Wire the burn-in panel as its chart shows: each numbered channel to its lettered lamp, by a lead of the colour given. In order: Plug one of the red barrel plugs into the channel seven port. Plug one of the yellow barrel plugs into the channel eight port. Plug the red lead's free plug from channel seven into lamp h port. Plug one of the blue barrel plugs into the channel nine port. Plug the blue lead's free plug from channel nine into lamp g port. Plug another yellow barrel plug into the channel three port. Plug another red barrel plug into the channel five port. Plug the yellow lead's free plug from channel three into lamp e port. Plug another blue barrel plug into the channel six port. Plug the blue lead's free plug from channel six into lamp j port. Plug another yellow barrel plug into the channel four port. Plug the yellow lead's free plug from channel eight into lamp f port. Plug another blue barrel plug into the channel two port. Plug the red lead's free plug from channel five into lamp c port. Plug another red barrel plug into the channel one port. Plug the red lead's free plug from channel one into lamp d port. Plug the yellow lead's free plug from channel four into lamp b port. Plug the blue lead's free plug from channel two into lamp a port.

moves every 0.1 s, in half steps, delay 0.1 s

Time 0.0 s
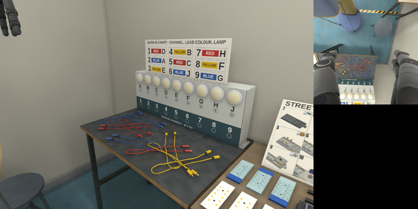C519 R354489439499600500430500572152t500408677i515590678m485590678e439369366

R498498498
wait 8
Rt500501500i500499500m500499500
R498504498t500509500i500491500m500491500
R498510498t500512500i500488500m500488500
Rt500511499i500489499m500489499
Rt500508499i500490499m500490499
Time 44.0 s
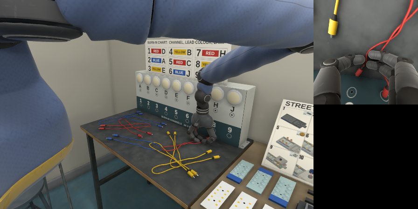C519 R553628462507599510421499561003t500488658i515516658m485511661e585493364

Rt500503500m500494499
Rt500503500i500502502m500494499
Rt500503500
Rt500503500i500502502
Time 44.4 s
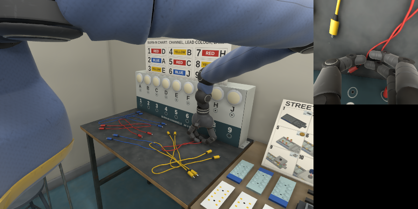C519 R553628462507599509421500561000t500490658i515518658m485506661e585493364

Rt500500501
Rt500502498i500499500m500496497
Rt500507495i500495499m500492495
Rt500510494i500492498m500489494
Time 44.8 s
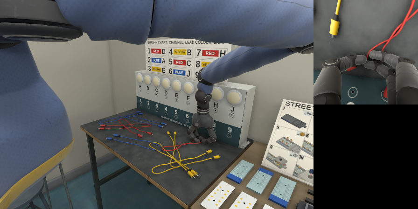C519 R553629462507599509421500561000t500491657i515517657m485505660e585493364

R496496497t500510494m500490494
R496486497i500495499
R493472495t500510494i500497499m500489494
R489462492i500497499m500488494
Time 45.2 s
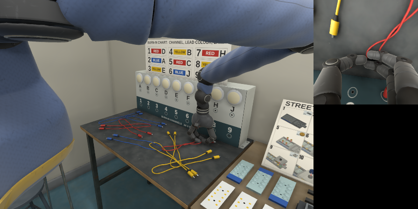C519 R553627462507599509421500561000t500492658i515512656m485506660e585492363

R491472494t500507496i500500501m500490496
R494488497t500504498i500502502m500493497
Rm500492497
Rt500505497
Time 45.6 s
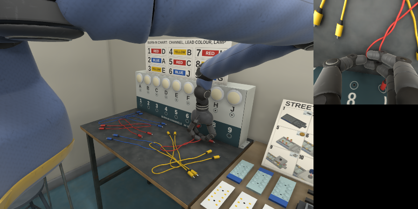C519 R552623461507599510421500561000t500491658i515513658m485506661e585491362

hold
hold
R496492497
R487476492
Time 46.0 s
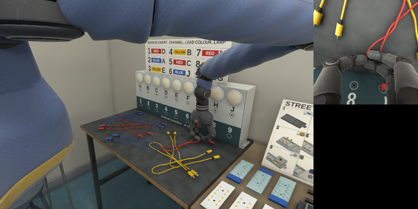C519 R552623461507599509421500561000t500491659i515513658m485505661e585491362

R474458489500498500500
R454440498500496500500
R437430513500492500500t500506496i500499499
R427444541500482500500t500508495i500498499m500492495
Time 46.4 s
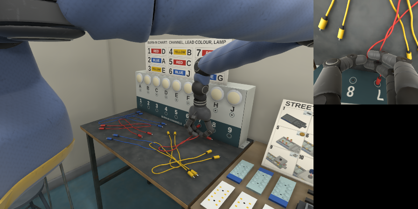C519 R545614460507599510419500559000t500491659i515513658m485505661e585487363

R424462567498474500500i500497498m500491494
R433484585498468500500i500498499m500491495e465494591
R444498593500466500500t500506496i500501500m500493496e461498588
R460510596500470500500e457508588
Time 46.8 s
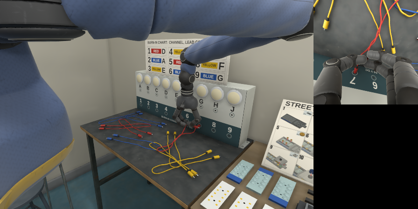C519 R531608475505599511409500541000t500492659i515511657m485505661e578485381

R470516594500474500500i500501501m500492496e456514581
R479520580500484500500t500507495i500499500m500491495e461514566
R485516560502494500500t500509494i500498499m500490494
R491508537t500510494i500497499m500489494
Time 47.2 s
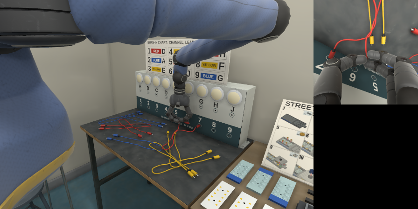C519 R525612494503599510404500527000t500492659i515512658m485505661e570487396

R493506517t500511493i500497498m500488493
R497498506502500498500t500510493i500498499m500489493
Rt500507495i500501501m500492495
Rt500506496i500503502m500492496
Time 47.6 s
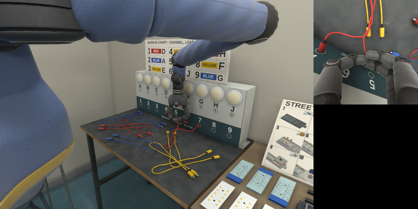C519 R524613498503599511404500526000t500492659i515509656m485506662e568488398

hold
Rm500492496
hold
hold
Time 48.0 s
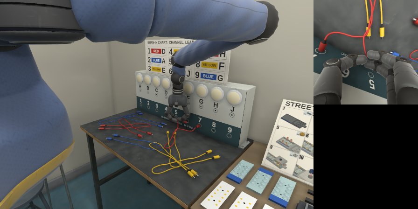C519 R524613498503599512404500526000t500492659i515512658m485506662e568488398

R498508498
R497524493
R497534485502500500500
R498534475502502500500
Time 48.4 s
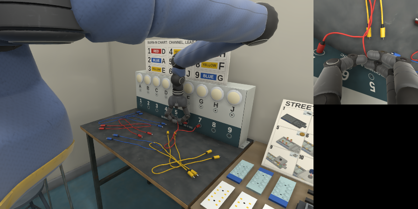C519 R524617497503599512404500526000t500492659i515512658m485506662e569491397

R500532469500504500500
R501528472500504500500
R500520480500504500500t500503497i500501501m500495497
Rt500493499i500507501m500506498
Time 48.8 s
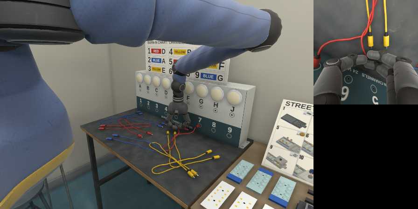C519 R525624492503599512404500529000t500492659i515512658m485506662e570495394

R496498497t500483501i500512501m500517498
Rt500482501i500512502m500518499
Rt500487500i500508501m500515500
Rt500494500
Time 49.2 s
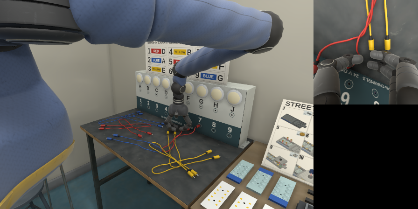C519 R525625491503599512404500529023t500476659i515523660m485520660e571495394

hold
Rt500499500
hold
hold
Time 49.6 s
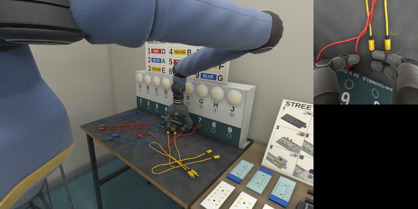C519 R525625491503599512404500529030t500473659i515525660m485525660e571495394

R498488498
R498478498e502486498
R498464500
R496454499
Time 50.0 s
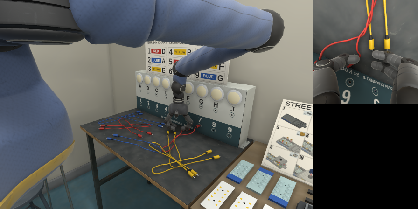C519 R525622491503599512404500529030t500473659i515526660m485525660e571492394

R498460498
hold
R498496500
hold
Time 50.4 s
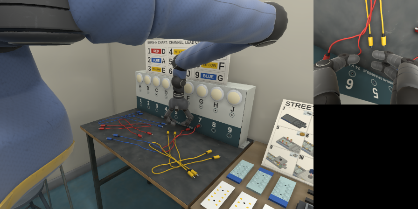C519 R525616491503599512404500529030t500473659i515526660m485525660e572490393

hold
R490488488500504500500
R476476473500510500500
R473468450500522498500
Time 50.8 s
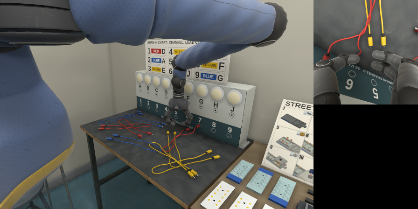C519 R524615490503599512405500531030t500473659i515526660m485525660e572489392

R477466425500534500500e521488463
R501474409500542500500
R530488406500550500500
R551504412498554500500
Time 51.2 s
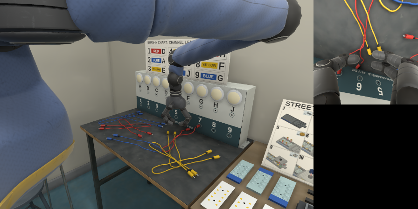C519 R522609473507599511417500555030t500473659i515526660m485525660e579488380

R562510418498556502500
R564512420498558500500e530506426
R564512420498556500500
R561512422498552500500
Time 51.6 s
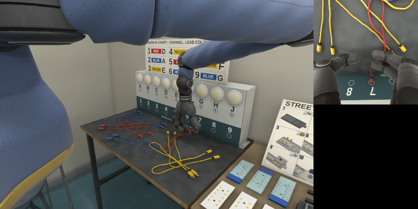C519 R538612454511599506451500587030t500473659i515526660m485525660e585489364

R564516420500548500500
R556520431500538500500
R543522445500526500500
R527518464498514500500e505504471
